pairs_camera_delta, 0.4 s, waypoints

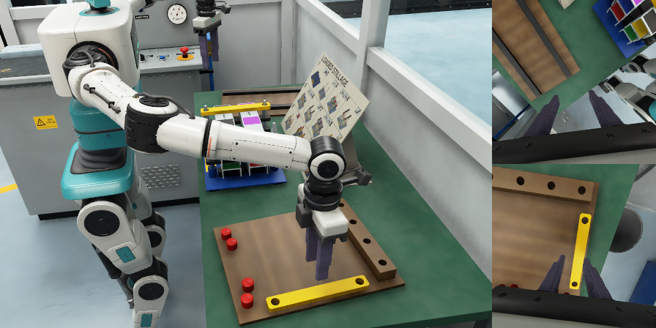R 145 206 834, 4 83 55, 24 53 -81, 41. L -131 -383 1517, 4 84 55, -38 52 -76, 68. Base. Camera 1539, -4 -84 -55

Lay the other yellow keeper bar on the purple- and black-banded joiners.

R: position x=+5 y=+10 z=-10 rotation rx=-0.4 ry=+0.1 rz=-0.3 | L: position x=+0 y=+0 z=+0 | base forward=+0 left=+0 turn_left=+0.0
